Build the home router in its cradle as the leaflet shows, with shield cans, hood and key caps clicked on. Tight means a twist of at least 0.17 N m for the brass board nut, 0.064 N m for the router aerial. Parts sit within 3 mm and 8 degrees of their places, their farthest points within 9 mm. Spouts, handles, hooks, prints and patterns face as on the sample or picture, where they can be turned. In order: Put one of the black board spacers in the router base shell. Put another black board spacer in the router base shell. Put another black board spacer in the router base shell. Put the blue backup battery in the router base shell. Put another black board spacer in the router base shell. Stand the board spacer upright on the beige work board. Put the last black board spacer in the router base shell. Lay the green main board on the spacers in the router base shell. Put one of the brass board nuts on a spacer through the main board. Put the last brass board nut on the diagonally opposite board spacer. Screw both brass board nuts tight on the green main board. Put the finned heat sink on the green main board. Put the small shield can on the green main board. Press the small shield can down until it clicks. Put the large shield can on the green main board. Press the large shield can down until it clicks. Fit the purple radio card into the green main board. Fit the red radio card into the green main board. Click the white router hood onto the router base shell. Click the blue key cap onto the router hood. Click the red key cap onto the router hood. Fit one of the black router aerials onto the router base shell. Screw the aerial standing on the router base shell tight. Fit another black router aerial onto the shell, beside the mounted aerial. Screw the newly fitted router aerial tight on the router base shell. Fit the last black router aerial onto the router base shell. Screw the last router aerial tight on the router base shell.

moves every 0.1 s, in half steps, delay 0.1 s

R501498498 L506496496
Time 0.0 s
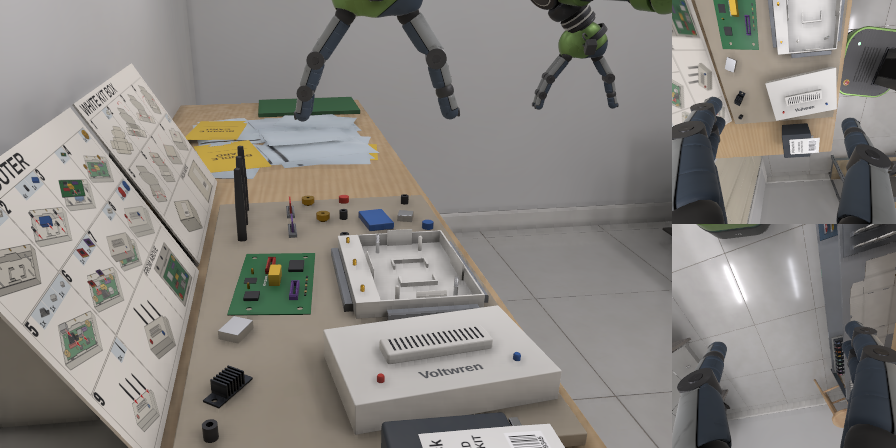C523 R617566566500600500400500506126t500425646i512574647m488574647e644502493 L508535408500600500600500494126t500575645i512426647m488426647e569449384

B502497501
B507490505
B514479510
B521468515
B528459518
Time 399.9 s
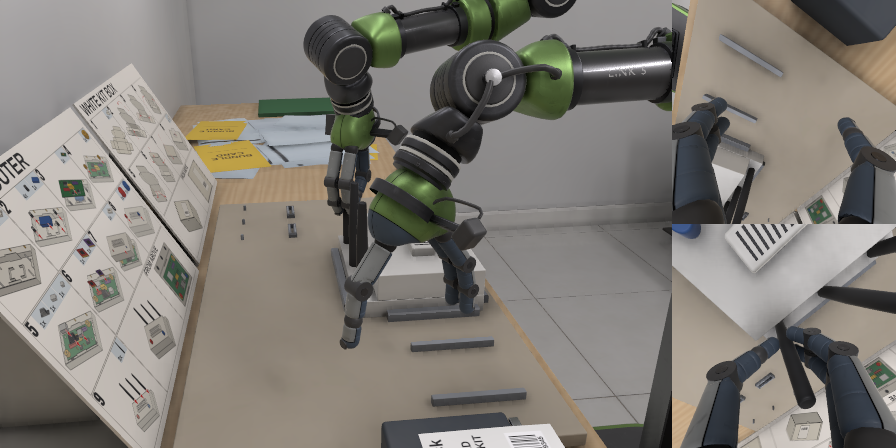C523 R502586473490599487442484420007t500487646i512511647m488513647e573508503 L516585389500600500415500447122t500570645i512431646m488431646e616517410

R505500498500626500500t500512494i500491495m500487495
R504500497498628499500t500514493i500490495m500487495
R504498497498628499500t500514493i500489495m500487494
R502498496498628499500t500515493i500488495m500486494
R501498498500630500500
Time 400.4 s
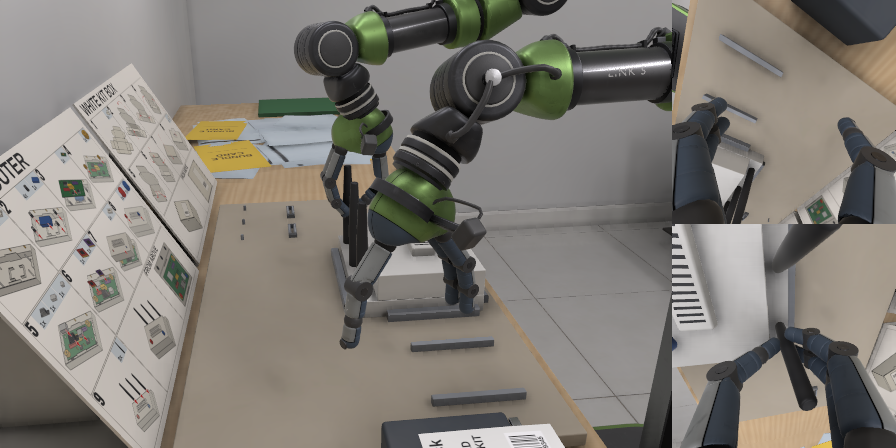C523 R503587473484599500401484500004t500489644i512509646m488511646e572508505 L516585389500600500415500447122t500570645i512431646m488431646e616517410

R501498498500630500500i500489495
R501498498500626500500t500513494i500491496m500488495
R500498500498608499500t500514493i500489495m500487494
R500498500497586501500t500515493i500488495m500486494
R500498500499570502500
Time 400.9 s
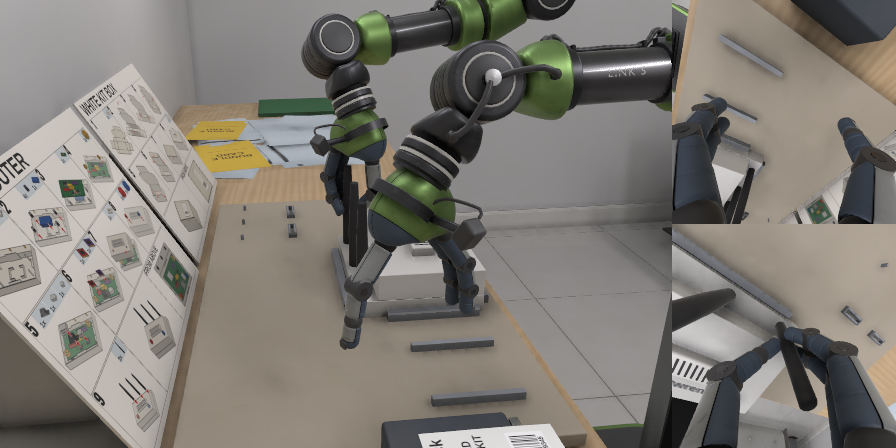C523 R502587472490599512436485575003t500489644i512509646m488510646e576510508 L516585389500600500415500447122t500570645i512431646m488431646e616517410

R502498501499562502500i500489495
R502498501500550500500
R501498503500538500500
R502498501500498500500
hold
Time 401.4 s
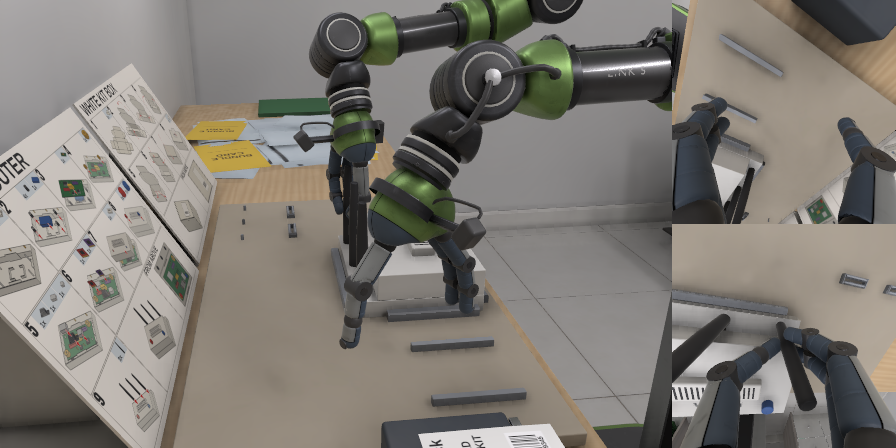C523 R502587472495599514463485592003t500489644i512508645m488510646e578511509 L516585389500600500415500447122t500570645i512431646m488431646e616517410

hold
hold
hold
R502498501500524500500
R502498501500544500500
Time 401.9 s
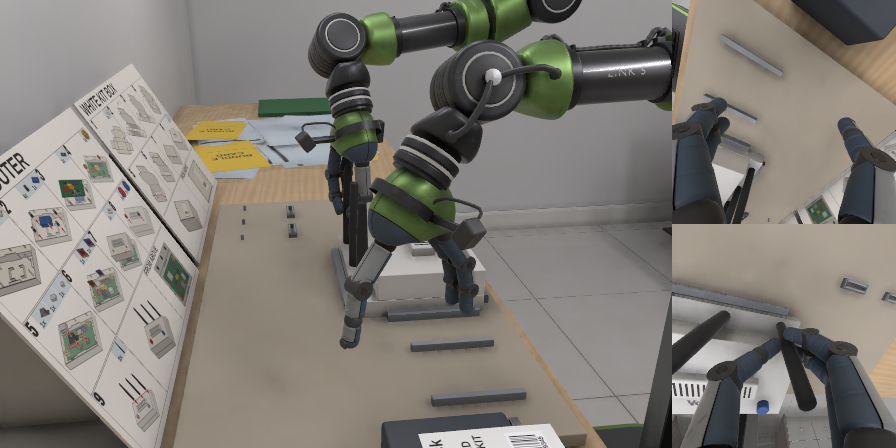C523 R502587472494599514459485590003t500489644i512508645m488510646e578511509 L516585389500600500415500447122t500570645i512431646m488431646e616517410

R502498501499542502500
R502498501
hold
R504498502500502500500
hold
Rt500511495i500493497m500489495
Rt500504499i500498499m500496499
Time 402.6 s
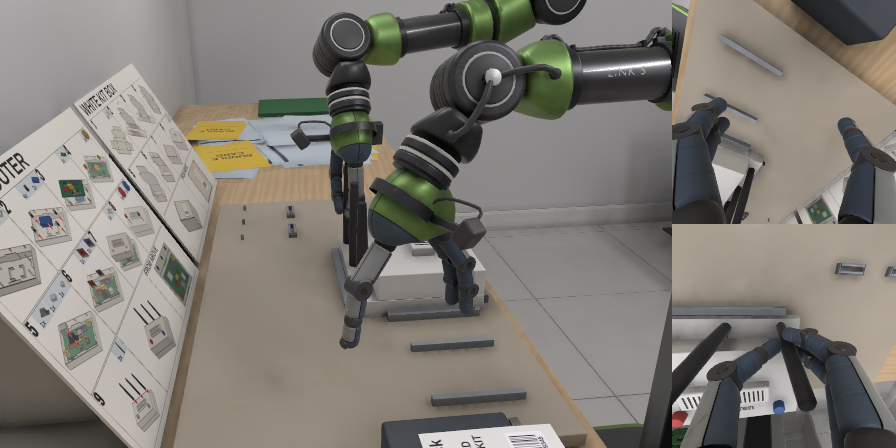C523 R502587472497599514476485596004t500489644i512508645m488512647e579511510 L516585389500600500415500447122t500570645i512431646m488431646e616517410

Rt500499500i500501500m500501500
Rt500498500i500502500m500502500
Rt500497500i500503500m500503500
Rt500496500i500505500m500503500
Rt500487500i500517500m500513499
Rt500486501i500523501m500516499
Ri500521501m500511500
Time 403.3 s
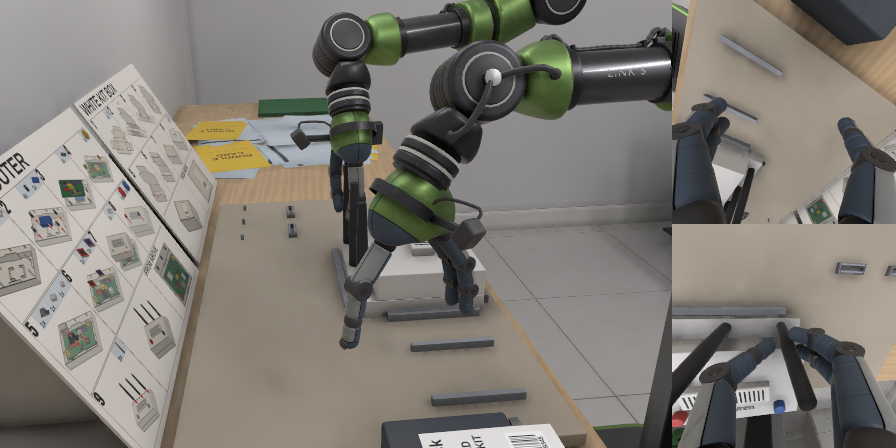C523 R502587472497599514477485596029t500477645i512522646m488524647e580511510 L516585389500600500415500447122t500570645i512431646m488431646e616517410

Ri500508501
Rt500498500i500500501
hold
Rt500499500m500499500
hold
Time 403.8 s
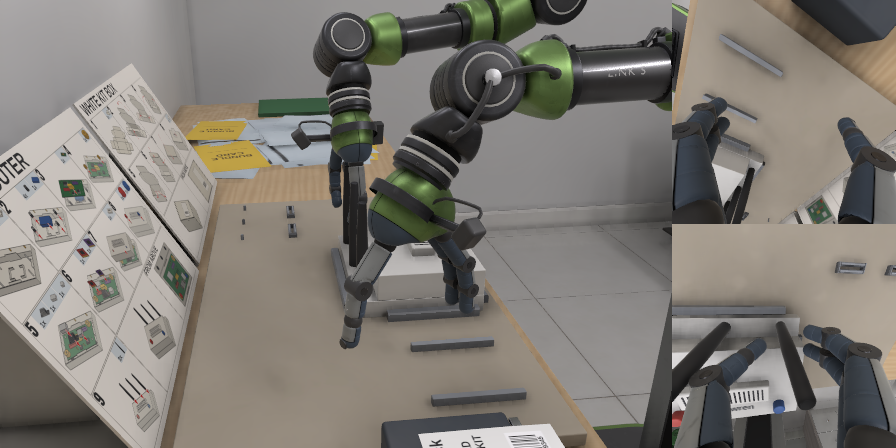C523 R502587472497599514477485596040t500471645i512529647m488528647e580511510 L516585389500600500415500447122t500570645i512431646m488431646e616517410

R502494501
R502478501
R502454501
R502420501
R504392502
R505372509500502500500
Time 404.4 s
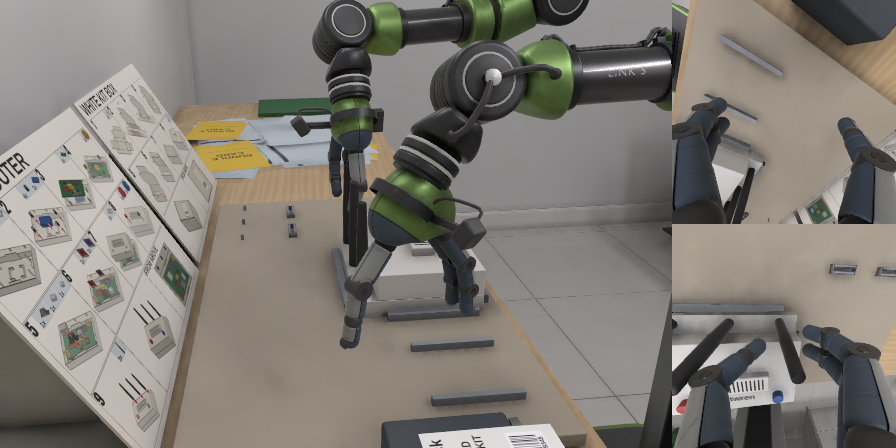C523 R502580472496599514477485596040t500471645i512529647m488528647e581512510 L516585389500600500415500447122t500570645i512431646m488431646e616517410

R508372526498506499500
R515404565494516499500
R526446603489524499500
R533480631485532499500
R535494641485534499500
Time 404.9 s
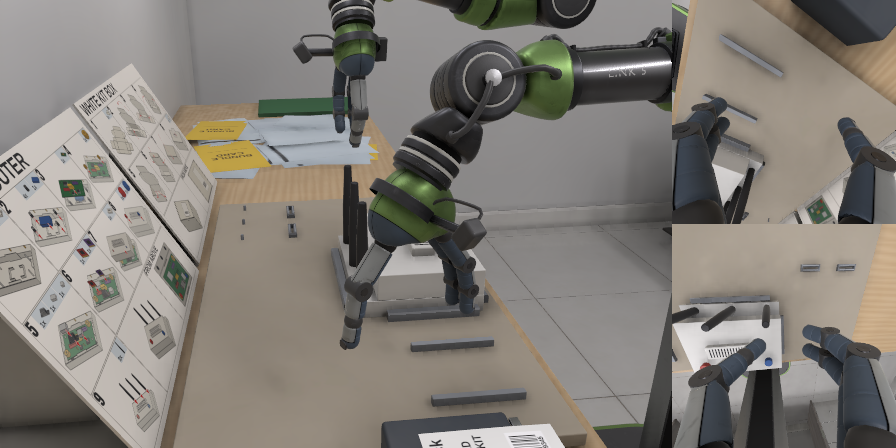C523 R504557483497599510486489598040t500471645i512529647m488528647e588514516 L516585389500600500415500447122t500570645i512431646m488431646e616517410

R534504638486534498500
R531514626487530498500
R522530588492520498500
R512540550496512500500
R507534519
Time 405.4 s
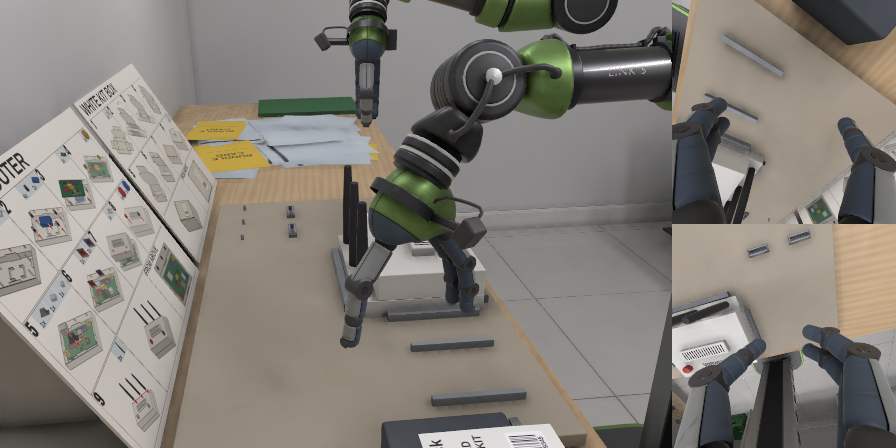C523 R510559508499600500507500600040t500471645i512529647m488528647e597516521 L516585389500600500415500447122t500570645i512431646m488431646e616517410

hold
hold
hold
hold
hold
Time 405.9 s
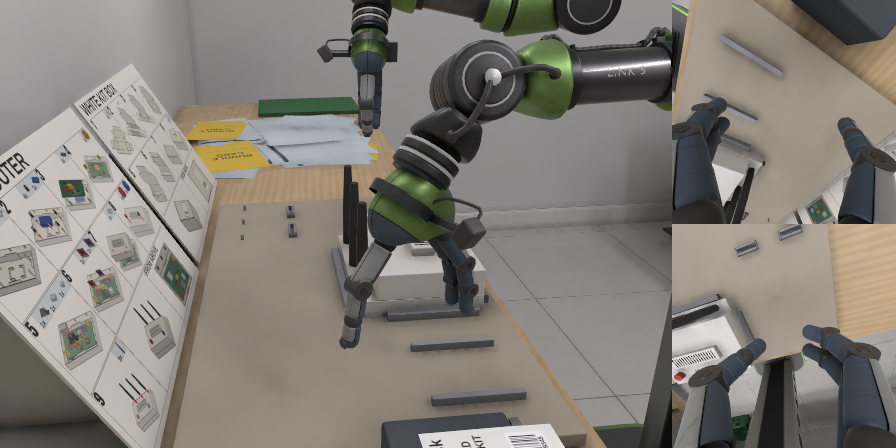C523 R511563510499600500509500600040t500471645i512529647m488528647e598516521 L516585389500600500415500447122t500570645i512431646m488431646e616517410

hold
hold
hold
hold
hold
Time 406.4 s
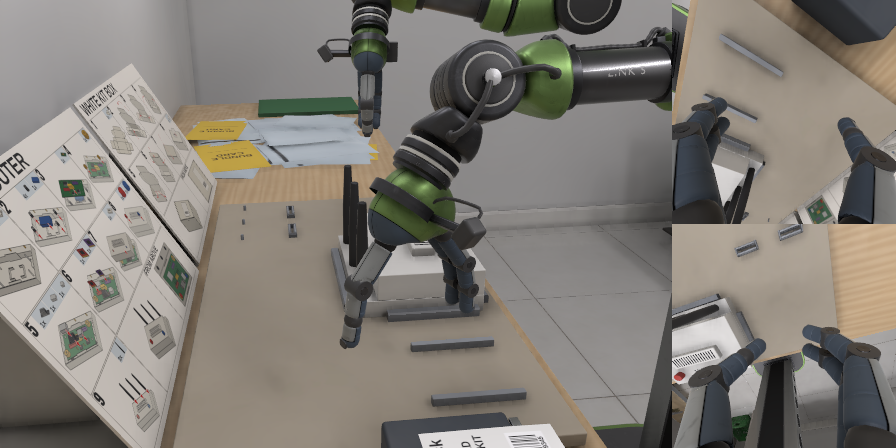C523 R511563510499600500509500600040t500471645i512529647m488528647e598516521 L516585389500600500415500447122t500570645i512431646m488431646e616517410

done
